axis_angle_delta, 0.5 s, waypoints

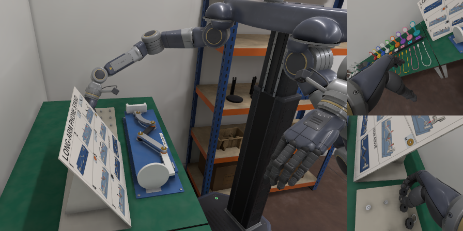R 615 -310 43, 0 0 -100, 80 60 0, 21, tips 15 28 124, 24 64 125, 6 65 125, -10 40 58, -21 40 53. L 338 397 279, 0 0 -100, -100 0 0, 96, tips 15 12 123, 21 -106 124, 4 -106 125, -13 -107 122, -28 -104 102. Base. Camera 781 628 613, -47 -75 -47, -87 50 6

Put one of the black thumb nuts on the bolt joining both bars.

right position: -6.2 1.0 7.8; rotation: -0.01 -0.01 1.00 23.6; gripper: 0.6; thumb: 0.1 0.8 -0.2; index: -0.1 -0.4 -0.1; middle: 0.0 -0.4 -0.2; ring: -0.1 0.1 -0.1; little: 0.0 0.1 -0.1
left position: 0.0 0.0 0.0
base: 0.0 0.0 0.0
